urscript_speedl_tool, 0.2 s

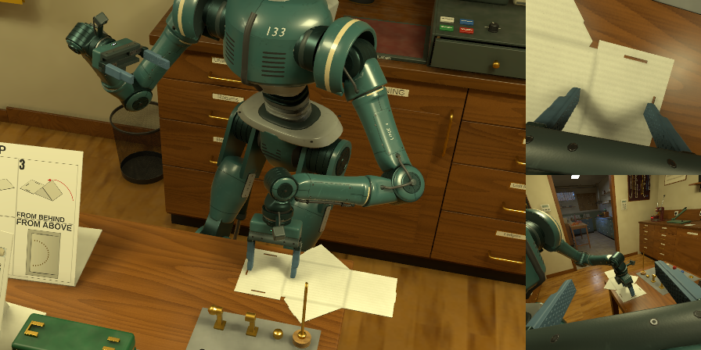R -242 842 1476, 81 7 -58, -57 -13 -81, 110. L 52 1186 1197, -6 97 -25, -98 0 22, 89. Base. Camera 1202, 2 61 79, 100 -3 0

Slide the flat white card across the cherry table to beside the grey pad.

speedl(in_tool([0.000, 0.000, 0.000, 0.00, 0.00, 0.00]), a=5) # right
rq_move(0) # right
speedl(in_tool([0.001, 0.165, 0.001, 0.00, 0.00, 0.00]), a=5) # left
rq_move(46) # left
set_base([0.000, 0.000, 0.00])
